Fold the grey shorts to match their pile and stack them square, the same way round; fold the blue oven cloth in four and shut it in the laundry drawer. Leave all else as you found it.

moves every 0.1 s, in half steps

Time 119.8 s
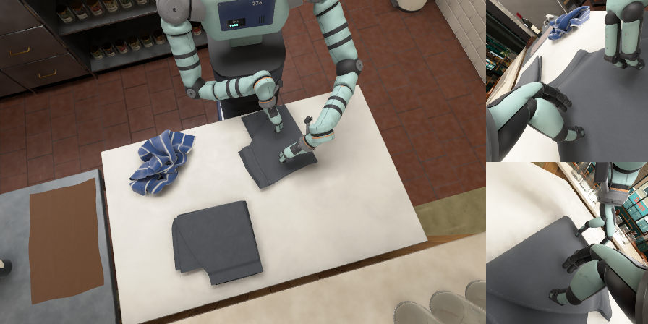C573 R524762369499600500543501410041t513512604i518566605m504566605e445743403 L537763334502600501590498543039t513487605i518435605m503435606e590723407

R502508500498514500500 L503508505500500502500
R500502500498506500500
hold
hold
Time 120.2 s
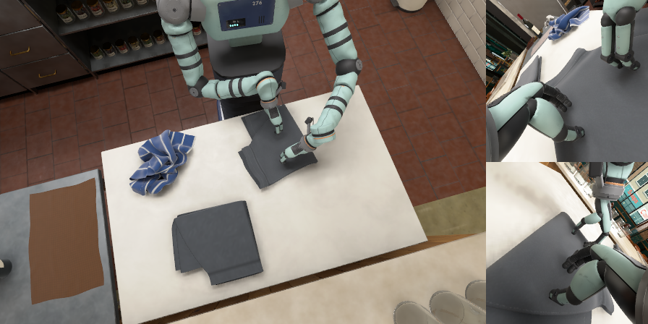C573 R524764369500600500535500406041t513512604i518566605m504566605e446744405 L538764335500600500590500543039t513487605i518435605m503435606e590723408

hold
hold
hold
R498498502 L498496502
R496498501
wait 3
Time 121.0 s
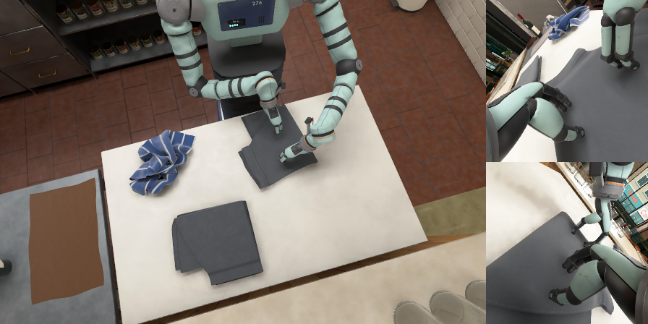C573 R524764369500600500535500406041t513512604i518566605m504566605e446744405 L537764335500600500590500543039t513487605i518435605m503435606e590723408

R500500502 L498502502
R500508502 L498510502
R498510502 L498510502
R498506502 L498506502
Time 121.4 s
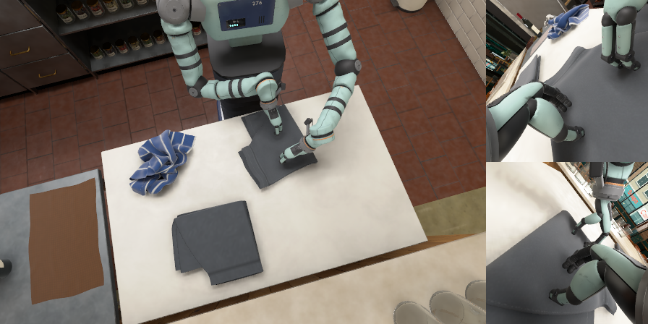C573 R524766369499600500535500406041t513512604i518566605m504566605e446744405 L537766335500600500590500543039t513487605i518435605m503435606e589724408

R498502502 L500504502
L500504502
L498504502
R498500500 L498504502
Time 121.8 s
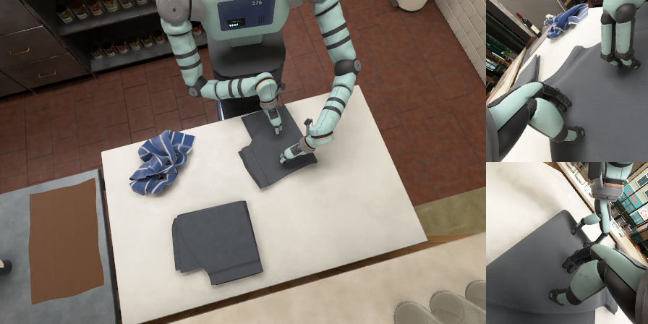C573 R524767369500600500535500406041t513512604i518566605m504566605e445744405 L537767335500600500590500543039t513487605i518435605m503435605e589724408

Rt500501500 Lt500500499
R498500502
R498500502 Lm500499500
Rm499500500
R498500500500498500500 L501502504500498500500
R496502499500494500500 L503502505500494500500
